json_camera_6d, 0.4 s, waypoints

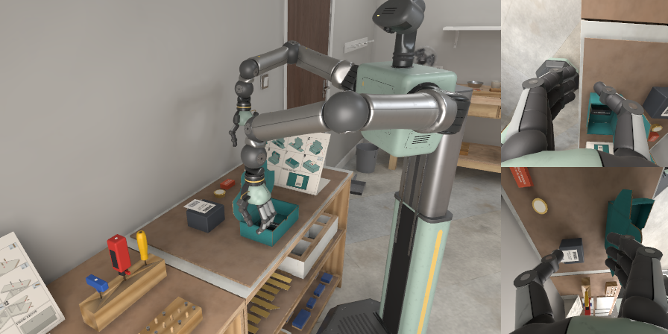R -30 -95 1518, -2 95 30, 84 18 -51, 67, tips 0 -43 145, 23 42 147, 0 42 147, -23 42 147. L 18 180 1134, 4 92 40, -83 -19 52, 28, tips 0 24 145, 23 -22 147, 0 -22 147, -23 -22 147. Base. Camera 1654, -3 -92 -40
{"right": {"position": [-0.030, -0.095, 1.518], "rotation": [0.538, -0.245, 0.806, 0.843, 0.177, -0.509], "gripper": 0.067, "thumb": [0.000, -0.043, 0.145], "index": [0.023, 0.042, 0.147], "middle": [0.000, 0.042, 0.147], "ring": [-0.023, 0.042, 0.147]}, "left": {"position": [0.018, 0.180, 1.134], "rotation": [-0.552, 0.350, -0.757, -0.833, -0.189, 0.520], "gripper": 0.028, "thumb": [0.000, 0.024, 0.145], "index": [0.023, -0.022, 0.147], "middle": [0.000, -0.022, 0.147], "ring": [-0.023, -0.022, 0.147]}, "base": [0.000, 0.000, 0.000]}

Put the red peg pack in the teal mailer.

{"right": {"position": [-0.068, -0.103, 1.662], "rotation": [0.530, -0.247, 0.811, 0.848, 0.184, -0.497], "gripper": 0.068, "thumb": [0.000, -0.043, 0.145], "index": [0.023, 0.041, 0.147], "middle": [0.000, 0.042, 0.147], "ring": [-0.023, 0.041, 0.147]}, "left": {"position": [0.019, 0.179, 1.134], "rotation": [-0.552, 0.350, -0.757, -0.833, -0.189, 0.520], "gripper": 0.028, "thumb": [0.000, 0.024, 0.145], "index": [0.023, -0.021, 0.147], "middle": [0.000, -0.022, 0.147], "ring": [-0.023, -0.022, 0.147]}, "base": [0.000, 0.000, 0.000]}
